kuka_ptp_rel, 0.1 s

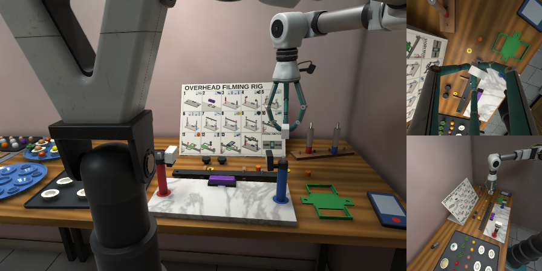R joints 61 72 -68 106 -103 87 42, 439 -358 974, 1 -4 -100, -99 16 -1, 23, tips 0 -18 199, 16 8 199, -16 9 199. Torso joints 472. Base. Camera -368 -224 1253, 92 15 -35, 14 -99 -5

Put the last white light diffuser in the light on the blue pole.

PTP_REL {A1 -0.19, A2 1.24, A3 0.28, A4 4.07, A5 0.20, A6 0.71, A7 2.07}
GRIP(8.2)
